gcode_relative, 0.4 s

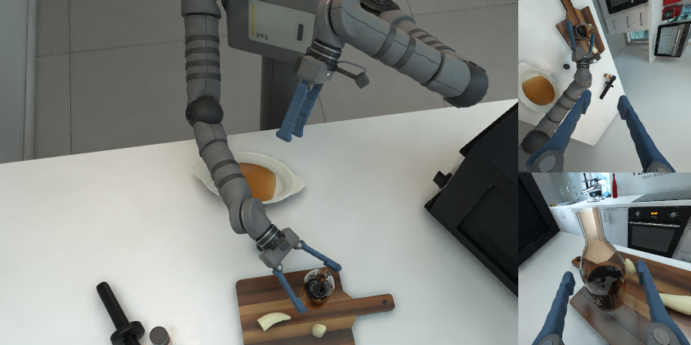R 710 280 87, 37 85 -37, 91 -40 0, 124. L 510 131 442, 69 -16 -71, 68 -22 70, 55. Camera 1163 239 1506, -45 -12 -89, -29 96 2

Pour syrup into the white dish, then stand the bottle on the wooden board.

T1 G91 G1 X-21.9 Y-49.2 Z28.4
